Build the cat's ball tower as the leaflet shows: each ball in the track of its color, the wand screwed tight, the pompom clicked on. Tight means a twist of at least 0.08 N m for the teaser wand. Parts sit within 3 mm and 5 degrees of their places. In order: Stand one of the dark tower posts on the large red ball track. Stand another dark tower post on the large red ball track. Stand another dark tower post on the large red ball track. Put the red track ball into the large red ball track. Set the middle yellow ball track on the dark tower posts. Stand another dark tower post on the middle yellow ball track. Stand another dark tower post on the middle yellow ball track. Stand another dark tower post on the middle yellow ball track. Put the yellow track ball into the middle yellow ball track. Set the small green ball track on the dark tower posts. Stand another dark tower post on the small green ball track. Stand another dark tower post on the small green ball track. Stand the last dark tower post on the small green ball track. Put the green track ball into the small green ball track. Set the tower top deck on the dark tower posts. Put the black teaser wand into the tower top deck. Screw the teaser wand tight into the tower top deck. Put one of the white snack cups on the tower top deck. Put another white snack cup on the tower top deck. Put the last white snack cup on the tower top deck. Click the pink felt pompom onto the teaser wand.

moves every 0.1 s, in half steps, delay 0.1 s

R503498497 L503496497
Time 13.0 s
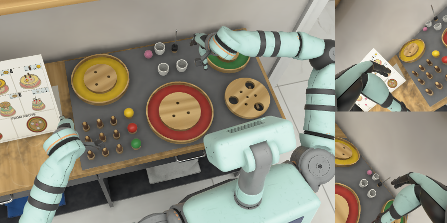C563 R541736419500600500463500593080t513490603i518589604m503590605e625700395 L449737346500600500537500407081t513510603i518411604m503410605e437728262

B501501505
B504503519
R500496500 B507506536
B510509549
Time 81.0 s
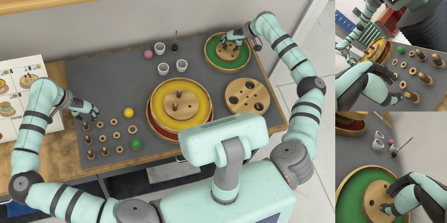C563 R581792468503600499406503533024t512521605i517557605m503558605e635752398 L447782383501600500400501492028t512481605i521441606m506440605e422741311

L490518495
hold
hold
L500496497
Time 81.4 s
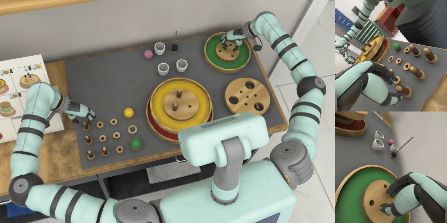C563 R581792468503600499406503533024t512521605i517557605m503558605e635752398 L445786382500600500400500491028t512481605i521441606m506440605e422743310

L500500497t500496500i499505500m500503500
L500512497t500494500i499507500m500505500
L502524499m500505500
L502530499t500495500i500507500m500505500
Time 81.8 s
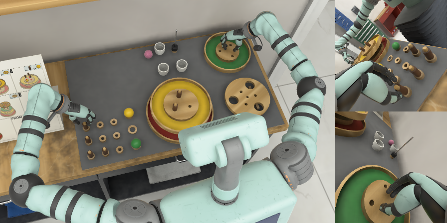C563 R581792468503600499406503533024t512521605i517557605m503558605e635752398 L445788382500600500400500491020t513477605i520446606m506443605e422744310

L500528497t500495500i500507500m500505500
L502516499i500507500m500505500
Lt500499499i500503499m500501499
L500498497t500494498i499503498m499502498
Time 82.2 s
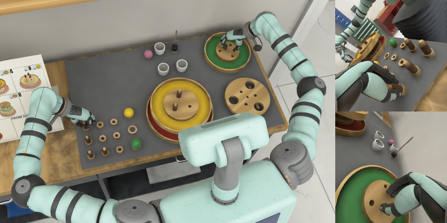C563 R581792468503600500406503533024t512521605i517557605m503558605e635752398 L445793382500600500400500491012t513474605i520451607m506448606e422747310

Lt501490497i499504498m499503498
hold
Lt501492498
Li499505498m500504499
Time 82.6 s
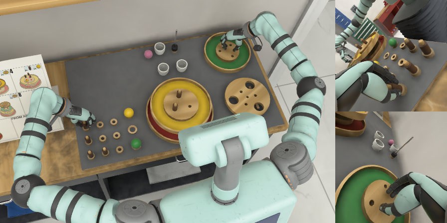C563 R581792468503600499406503533024t512521605i517557605m503558605e635752398 L445793382500600500400500491011t513473604i520451606m505447605e422747310

L500496497
L500486497
L502472499
L511460501
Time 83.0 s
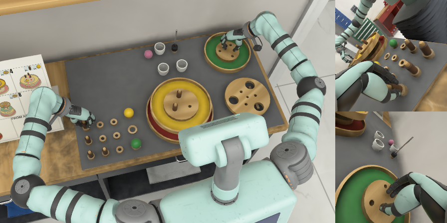C563 R581792468503600499406503533024t512521605i517557605m503558605e635752398 L445792382500600500400500491010t513473604i520452605m505448605e422747310

L525452502
L544448505
L559446508e507474523
L572442510
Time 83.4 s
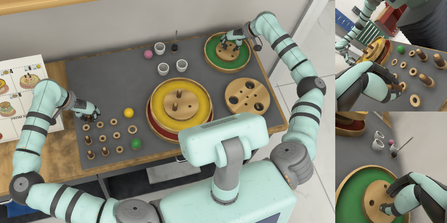C563 R581792468503600499406503533024t512521605i517557605m503558605e635752398 L452782383500600500400500491010t513473604i520452605m505448605e422743311

L581438512
L587440513499500498500
L587442513
L590450513
